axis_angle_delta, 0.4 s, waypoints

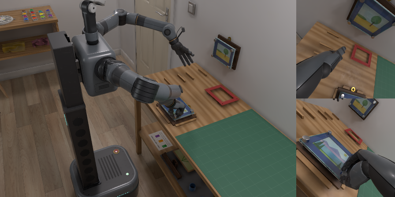R 407 -281 859, 0 0 -100, 98 17 0, 11, tips 17 32 123, 25 61 124, 6 58 124, -13 42 57. L 626 -20 1029, -9 -86 -50, -65 -33 68, 27, tips 58 -103 74, 33 -140 101, 6 -153 101, -22 -144 97. Base. Camera -223 -1243 1867, 34 71 -61, 91 -43 0

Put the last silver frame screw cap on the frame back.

right position: 0.1 0.0 -0.1; rotation: -0.01 0.01 -1.00 25.9; gripper: 0.0; thumb: 0.2 1.5 -0.5; index: -0.1 -0.8 -0.3; middle: 0.0 -0.6 -0.3; ring: 0.0 -0.1 0.0
left position: 0.0 0.0 0.0; gripper: 2.6; thumb: 0.0 0.0 0.0; index: 0.1 -0.3 -0.4; middle: 0.0 0.1 0.1; ring: 0.0 0.0 0.0
base: 0.0 0.0 0.0
